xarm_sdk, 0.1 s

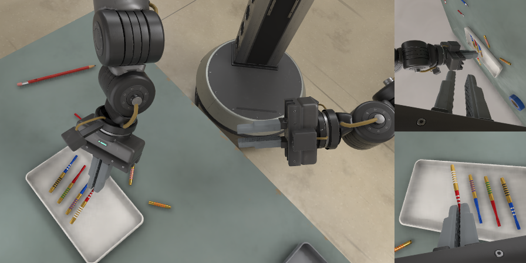R 724 -509 48, 55 -26 -79, -42 -91 0, 3. L 644 -249 141, 6 -97 -25, 67 23 -71, 16. Camera 875 -381 636, -42 9 -90, -4 99 11
right.set_servo_cartesian([723.7, -509.2, 48.4, 179.7, -37.7, -24.9])
right.set_gripper_position(25)
left.set_servo_cartesian([643.7, -248.9, 141.3, -109.5, 41.6, 170.5])
left.set_gripper_position(121)

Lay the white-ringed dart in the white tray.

right.set_servo_cartesian([723.5, -509.2, 48.6, 179.7, -37.7, -24.8])
right.set_gripper_position(2)
left.set_servo_cartesian([645.1, -248.9, 140.9, -109.6, 41.6, 170.5])
